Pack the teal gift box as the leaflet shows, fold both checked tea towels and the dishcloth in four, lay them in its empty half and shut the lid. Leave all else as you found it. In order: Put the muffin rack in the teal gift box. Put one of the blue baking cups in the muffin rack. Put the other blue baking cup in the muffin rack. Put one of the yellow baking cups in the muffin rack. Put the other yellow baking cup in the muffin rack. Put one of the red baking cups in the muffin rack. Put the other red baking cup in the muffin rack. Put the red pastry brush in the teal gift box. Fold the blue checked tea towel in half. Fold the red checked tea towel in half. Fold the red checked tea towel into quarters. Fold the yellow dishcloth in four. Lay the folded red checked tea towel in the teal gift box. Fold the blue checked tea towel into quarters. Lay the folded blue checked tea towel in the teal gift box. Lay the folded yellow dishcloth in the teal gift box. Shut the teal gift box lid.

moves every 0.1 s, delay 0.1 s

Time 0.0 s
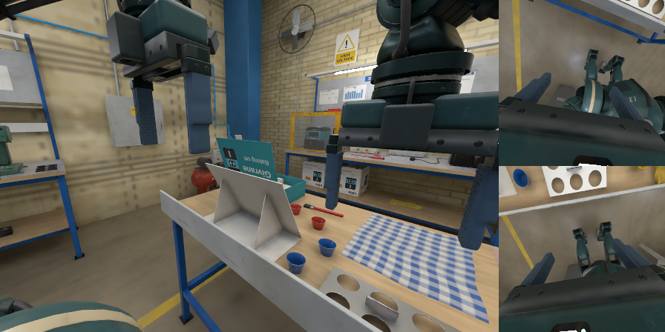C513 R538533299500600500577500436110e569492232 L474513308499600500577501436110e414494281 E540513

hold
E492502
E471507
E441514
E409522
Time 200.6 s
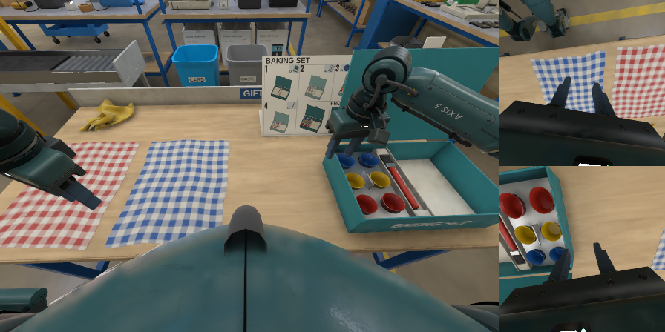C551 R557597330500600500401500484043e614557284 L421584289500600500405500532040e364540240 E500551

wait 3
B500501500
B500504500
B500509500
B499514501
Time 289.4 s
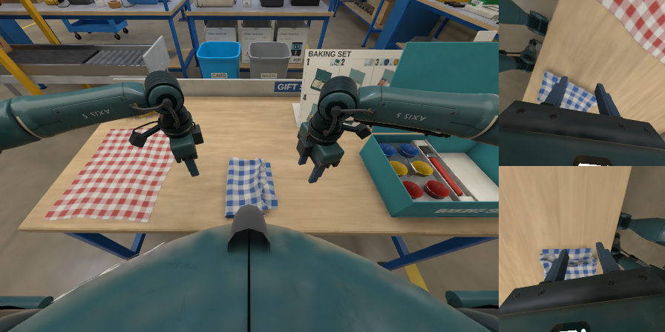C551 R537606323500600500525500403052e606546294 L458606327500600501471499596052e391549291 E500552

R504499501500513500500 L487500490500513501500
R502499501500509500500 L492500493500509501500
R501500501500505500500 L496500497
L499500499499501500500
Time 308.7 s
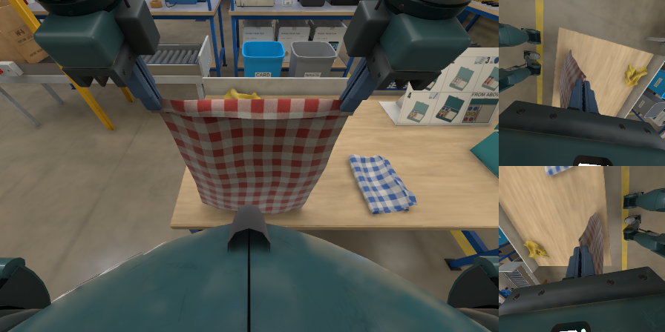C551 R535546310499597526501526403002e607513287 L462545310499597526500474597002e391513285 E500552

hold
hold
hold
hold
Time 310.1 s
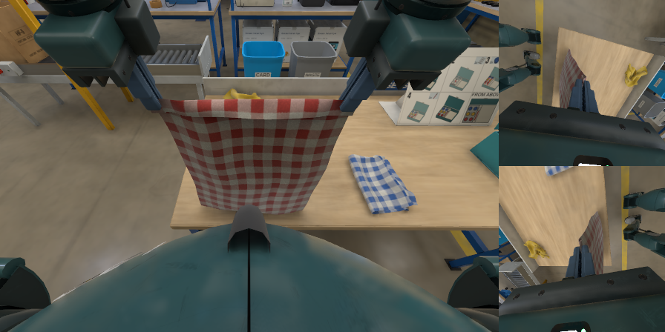C551 R535546310499597526501526403002e607513287 L462545310499597526500474597002e391513285 E500552

hold
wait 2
R500504504 L500505504
R501510509 L500510509
R501515514 L499514514
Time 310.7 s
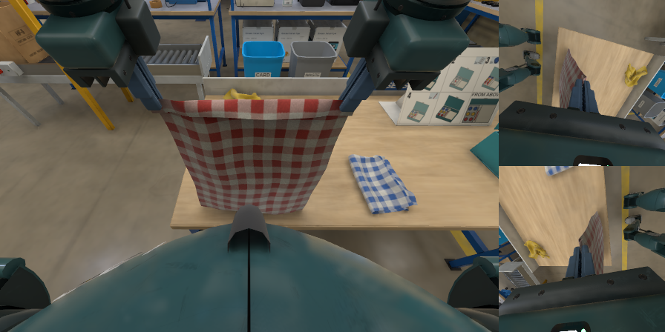C551 R535546311499597526501526403002e607514287 L462546310499597526500474597002e391513285 E500552

R501516518 L499517517
R500516520500500501500 L500517519
R500516520 L500516520499500500500
R500516521500500500500 L500515521
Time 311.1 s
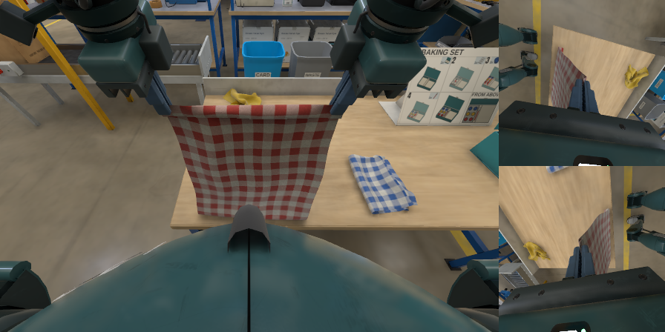C551 R535554319498597525501525403002e607519290 L462554318499597525500475597002e391519288 E500552

R500516521 L500516521
R500516520499500500500 L500517520500500500500
R500516520 L500516520
R500516520 L500517519499500500500
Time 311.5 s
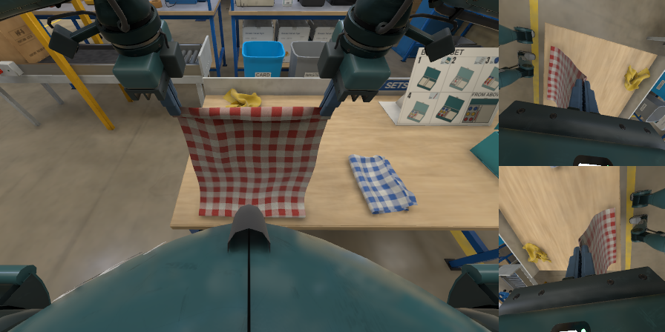C551 R535560327498597524501524403002e606522292 L462560326499597524500476597002e392522290 E500552

R500516519500500500500 L500517519
R500517519 L500517519
R500518519499500500500 L500517519500500500500
R500517519 L500518519e505505505
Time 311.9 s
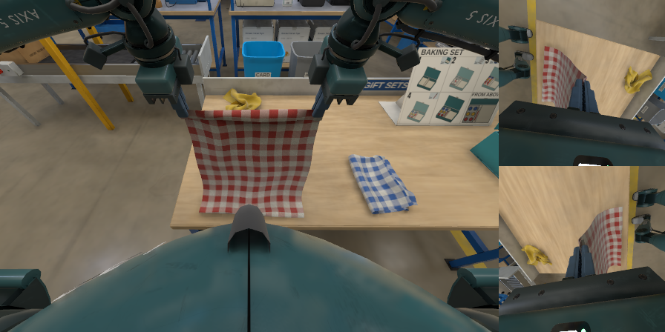C551 R535568335499597523501523403002e604526294 L461568335498597523500477597002e394526292 E500552

R500517519 L500518519499500500500
R500518519500500500500 L500517519
R500518519 L500518519
R501517519499500500500 L500518519500500499500
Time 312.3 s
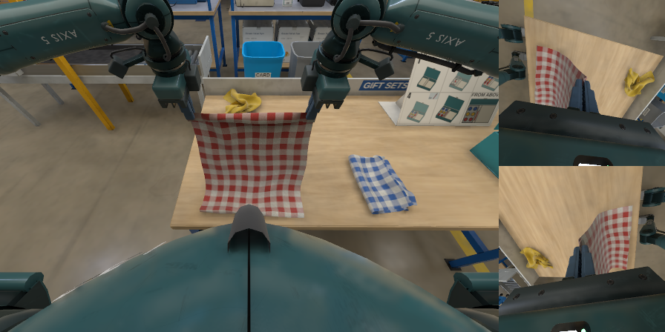C551 R534576344499598522501522402002e601530297 L461576343498598521500479598002e396529295 E500552

R500517519e494505505 L500517519499500499500
R500517519e492504506 L500518519
R500517519500500500500 L500518518
R500518519499500500500 L500518518500500500500
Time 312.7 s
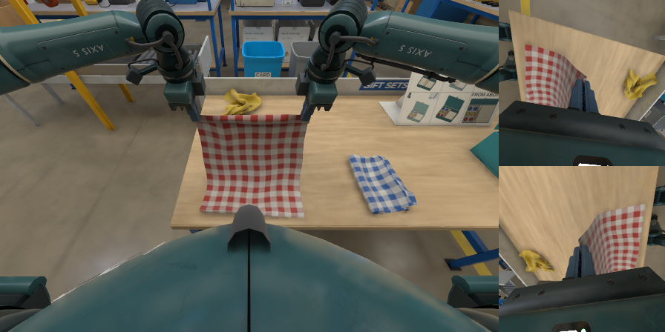C551 R535584352499598520501520402002e598533300 L461583351499598520500480598002e400533298 E500552

R500518519 L500517519
R500518518 L501518518499500500500
R501518519500501500500 L500518518
R501518519499500500500 L500518518
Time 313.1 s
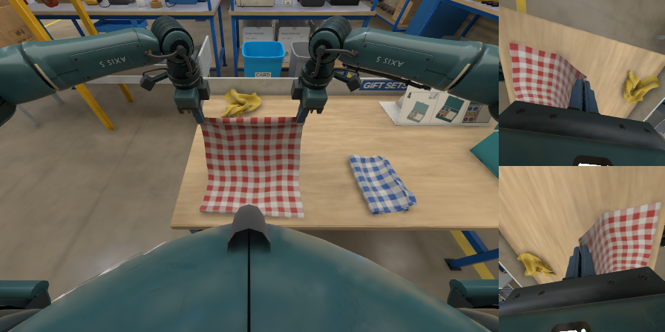C551 R534592360499598519501519402002e594537303 L461591359499598519500481598002e404537301 E500552

R500517518 L500517518500500500500
R500513514500500500500 L500514514
R500509509 L500509510500500500500
R500504505 L500504505
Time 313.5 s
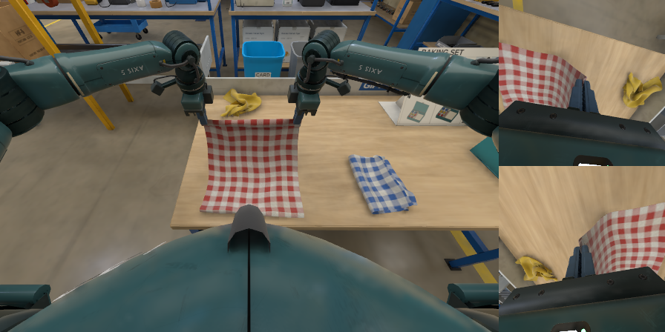C551 R535599367499598518501518402002e589540305 L461599366499598518500482598002e409541303 E500552

L500501501
R500500500 L500500500500500500500
hold
hold
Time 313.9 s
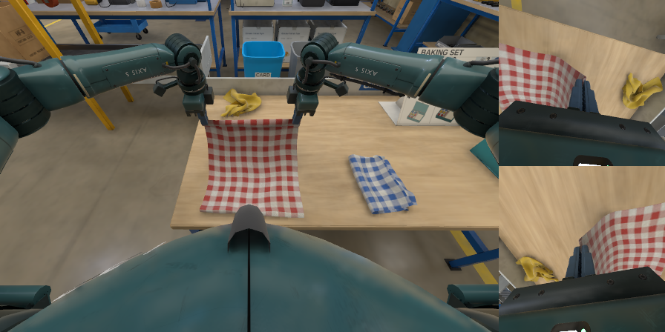C551 R534600369499598518501518402002e588541306 L461600368499598518500482598002e410541304 E500552

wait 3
R500500504 L500500504
R500501509 L500501509501500500500
R500502513501500500500 L501501514502500500500
R500502516502500500500 L501501517503500500500
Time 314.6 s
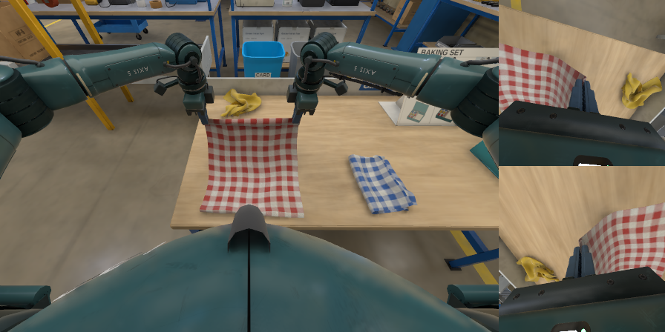C551 R534601371499598518501518402002e586541307 L461600370499598519500481598002e412542305 E500552

R500502518503500500500 L501502517
R500502518503500501500 L500502518502500500500
R500501518503500501500 L500502518503500500500
R500501517 L500502517503500500500
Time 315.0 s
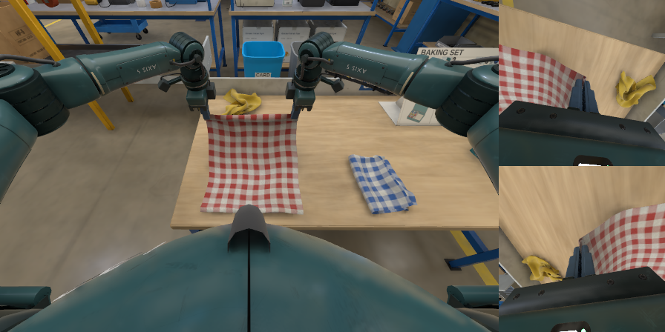C551 R534601378498598521501521402002e582542308 L461601377499598521500479598002e416542306 E500552

R500501514502500500500 L500501514502500500500
R500501509 L500500510502500500500
R500501504 L501500505
R500500501501500500500
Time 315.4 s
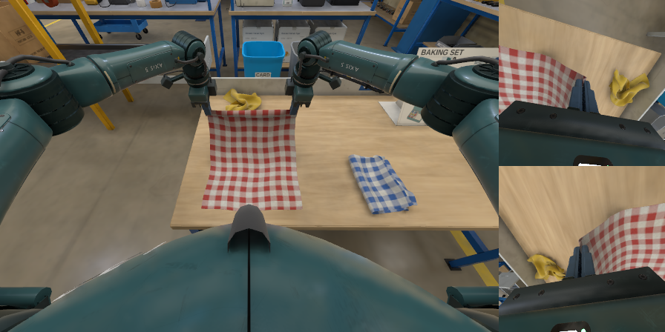C551 R534602384498597523500523403002e578543309 L461601383499597524500476597002e420543308 E500552

hold
R501500500
hold
hold
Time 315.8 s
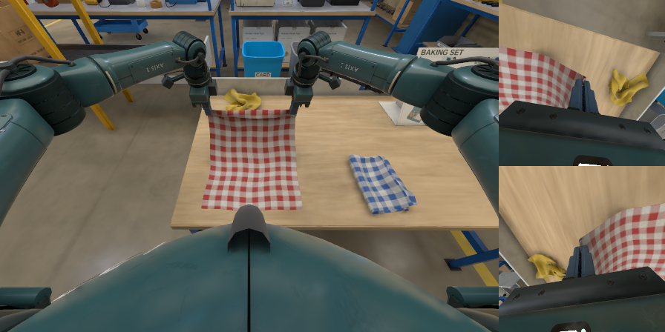C551 R535602384498597524500524403002e578543309 L461601384499597525500475597002e420543308 E500552

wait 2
R499500494499500500500 L499500493499500500500
R499500487 L499500486
R499500479498500500500 L499500479498500500500
R499501475497500500500 L499501475497500500500
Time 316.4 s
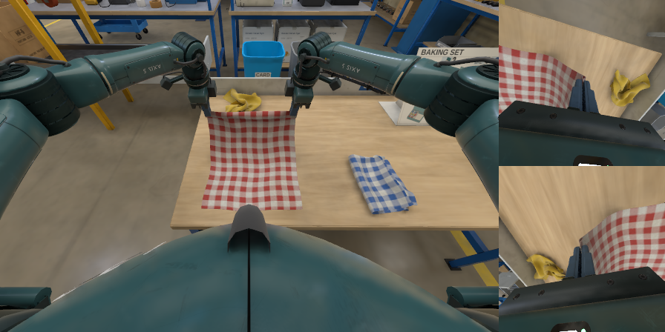C551 R534602382498597523500523403002e580543309 L461601381499597524500476597002e417543307 E500552

R499502474497500499500 L499502474497500500500
R499502475497500499500 L499502475497500500500
R499502475497500500500 L499502476497500500500
R499503476497500500500 L499503476497500500500
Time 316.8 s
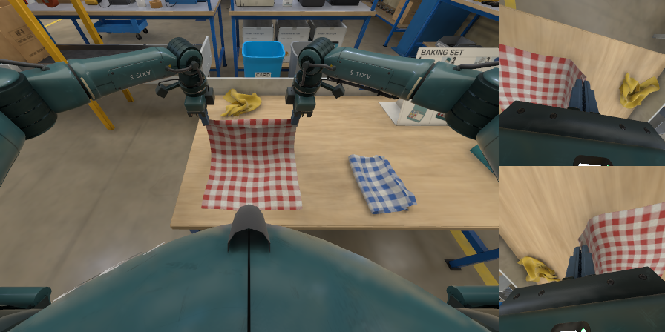C551 R534603371499598520500520402002e587542306 L461602370499598520500480598002e410543304 E500552

R499506477497500500500 L500506477497500500500
R499509478497501500500 L499510478497500500500
R499513479497501500500 L499513479497500500500
R500515479497500500500 L499515480497500499500
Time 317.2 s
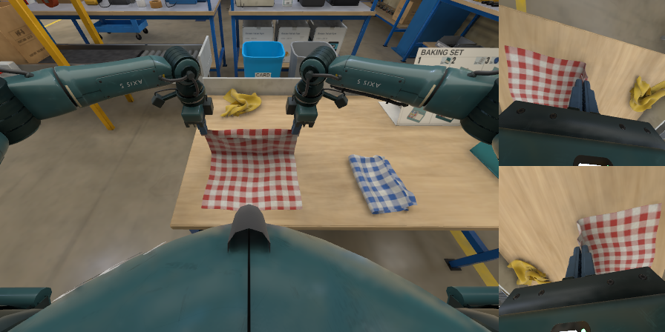C551 R534605360499599516500516401002e592543304 L461604360499599516500484599002e405543301 E500552

R499517480497500500500 L499517480497500499500
R499519480497500500500 L499519480497501500500e492504495
R499520480497500500500e506505496 L499519481497500500500
R499519481498500500500 L500519481497500500500
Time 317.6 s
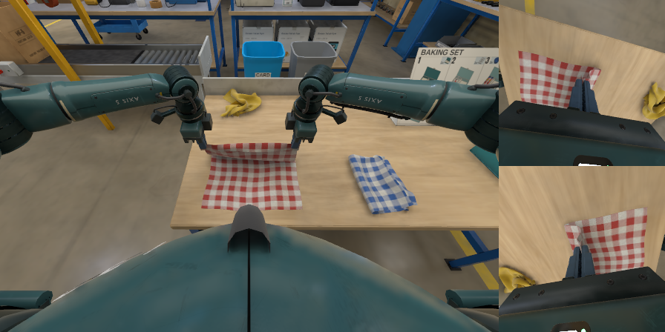C551 R533612351499599511500511401002e595546302 L460612351500599512500488599002e401546299 E500552

R499517481498500500500 L500518480497500500500
R500518479497500500500 L499517479498500500500
R500517477497500500500 L499516478498500500500
R499516476497500500500 L500516476497500500500
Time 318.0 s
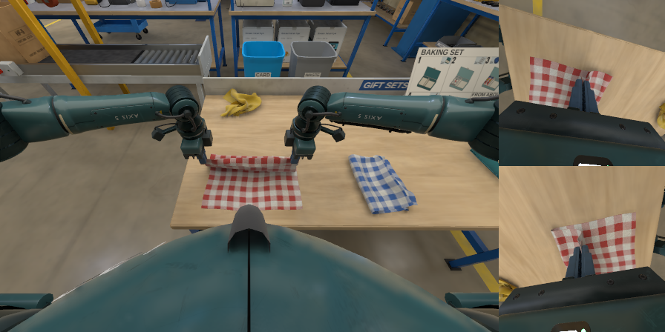C551 R533620343499600508500508400002e597549301 L460620342500600509500491600002e399549297 E500552

R500515476497500500500 L499516475497500500500
R500516476497500500500 L500516476497500500500
R499517478497500500500 L500516479497500500500
R499517482497500500500 L500517483497500500500
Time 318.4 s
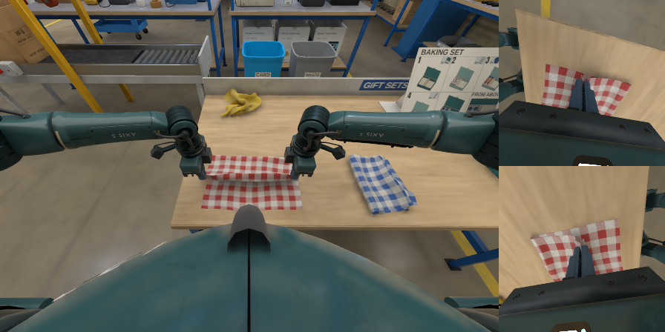C551 R533627332499600504500504400002e599552299 L460627331500600505500495600002e396552295 E500552

R500519488497500500500 L499519488497500500500
R500520494497500500500 L500520493497500500500
R500517500 L500517499
R500512503 L500512503
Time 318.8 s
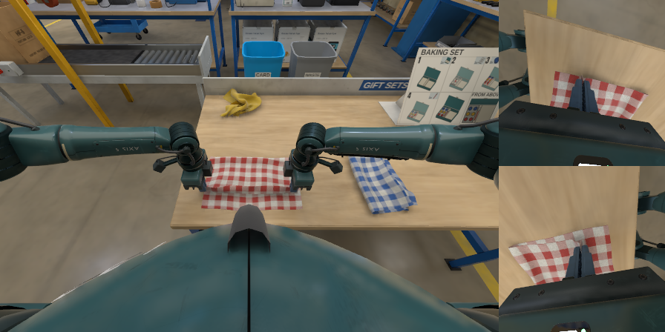C551 R533636326500600499499499400002e598557298 L460636326500600500500500600002e396557294 E500552

R500506502 L500506502
hold
hold
hold
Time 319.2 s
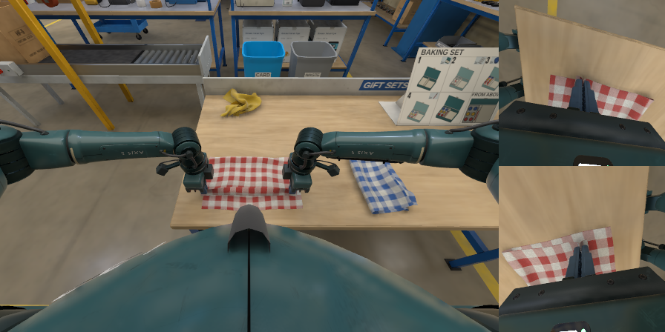C551 R533639327499600499500499400002e598558298 L460638327500600500500500600002e397558294 E500552

R500500500 L500500500
R500501500 L500501500
R500502500 L500502500
R500502500 L500502500
R500502500 L500502500
R500502500 L500502500
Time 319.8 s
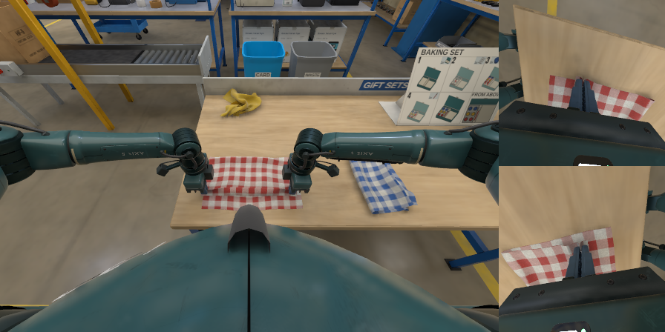C551 R533639327499600499500499400002e598558298 L460639327500600500500500600002e397558294 E500552

R500502500 L500502500
R500502500 L500502500
R500502500
R500502500 L500502500
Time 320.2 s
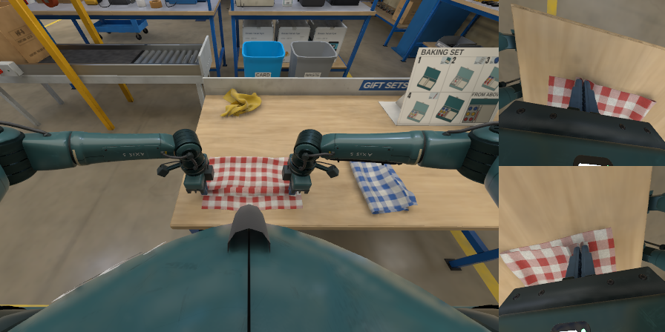C551 R533640327499600499500499400002e598559298 L460640327500600500500500600002e397559294 E500552

hold
hold
R500501498500500500510 L500501498500500500510
R500501496500500500518 L500501496500500500518
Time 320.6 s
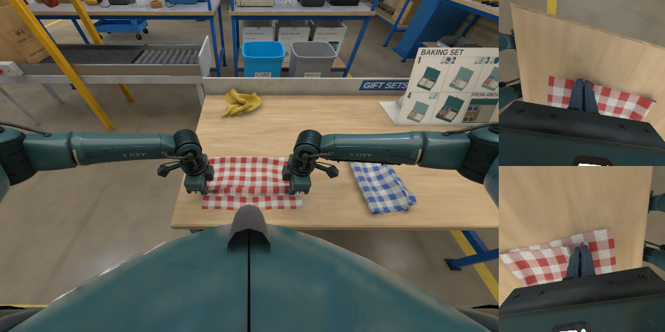C551 R533640327500600500500500400004e598559298 L460640326500600500500500600008e397559294 E500552

R500501495 L499501495
R500501495500500500515 L499501495500500500511
R500501496 L500501496
R500501496500500500508 L500501496500500500508
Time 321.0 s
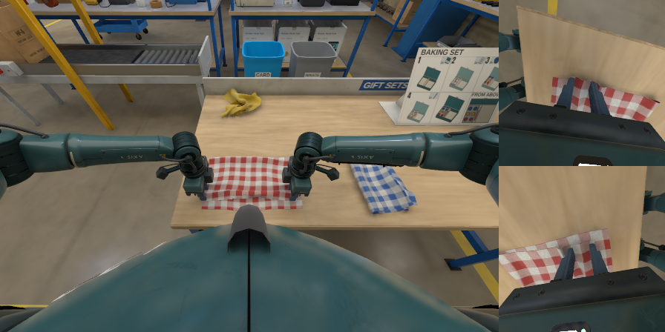C551 R533640325500600500500500400028e598559298 L460640325501600501500499600028e396559293 E500552

R500501495 L500501495
R500501495500500500508 L499501495500500500508
R500501495 L499501495
R500501495500500500508 L500501495500500500509
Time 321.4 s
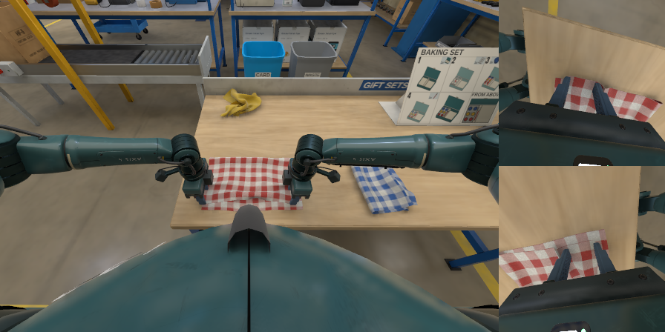C551 R533640323499600500500500400044e599559297 L460640322501600501500499600043e395559293 E500552

R500501495 L500501495
R500501496 L500501496
R500501497
hold
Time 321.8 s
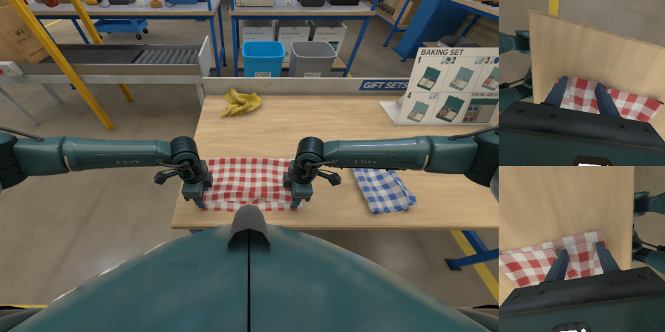C551 R533640321500600500500500400052e600559297 L460640321501600501500499600052e395559292 E500552

hold
hold
R500494500 L500494499
R500487500 L500487499
R500478500 L500478500
